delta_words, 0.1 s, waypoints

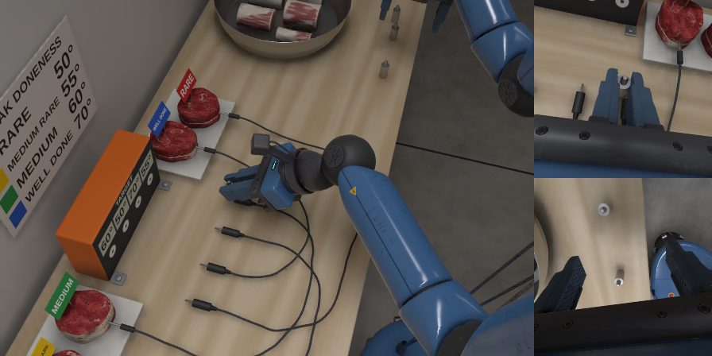R 287 746 939, -5 99 10, 96 8 -26, 94. L -52 787 557, -76 60 23, 29 0 96, 15. Base. Camera 848, 1 81 59, 100 -1 0

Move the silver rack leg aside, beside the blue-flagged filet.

R right 0 L left 25 down 18 away 44 tipaway 0 close 15 B500500500
